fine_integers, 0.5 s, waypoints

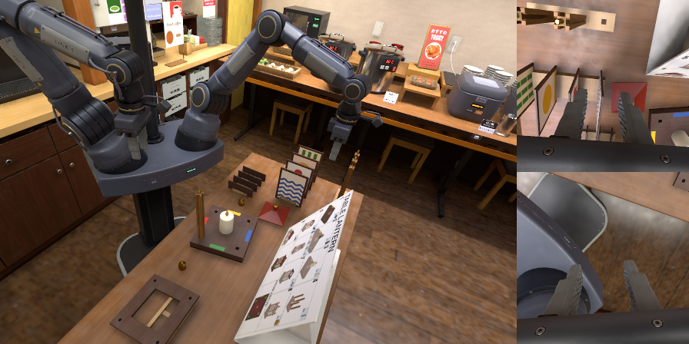R 241 -120 312, 0 1 -100, 76 -66 0, 42. L 507 416 288, 0 0 -100, 46 -89 0, 31. Base. Camera 928 -292 772, -59 53 -61, 60 79 11
24125,-12026,31188,-28542,-13027,-109,4225,50681,41615,28846,30500,7445,-70,3149,0,0,0

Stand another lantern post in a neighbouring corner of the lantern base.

24146,-11963,31185,-28546,-13030,-106,4225,52457,48667,28674,30602,7058,-90,3149,4,-6,-2
